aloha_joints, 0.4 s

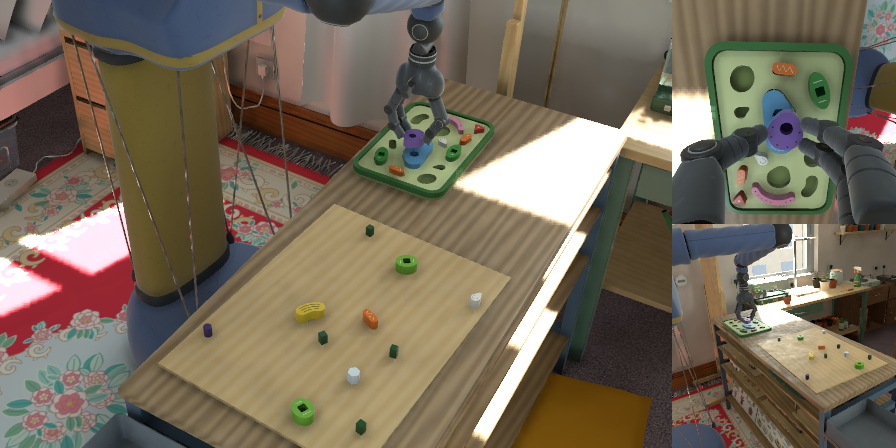R joints 95 5 -110 111 -71 -2 10, 565 139 78, -1 -1 -100, -100 -8 1, 40, tips 0 -32 176, 15 30 178, -15 30 178. Torso joints 790. Base. Camera 1455 -1329 1185, -47 62 -63, 79 61 1
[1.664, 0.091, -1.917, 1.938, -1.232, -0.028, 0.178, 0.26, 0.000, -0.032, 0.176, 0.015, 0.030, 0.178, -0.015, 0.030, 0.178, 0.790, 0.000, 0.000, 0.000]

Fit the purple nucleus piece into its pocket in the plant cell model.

[1.665, -0.056, -1.904, 1.806, -1.220, 0.021, 0.333, 0.16, 0.000, -0.024, 0.174, 0.015, 0.023, 0.176, -0.015, 0.024, 0.176, 0.788, 0.000, 0.000, 0.000]
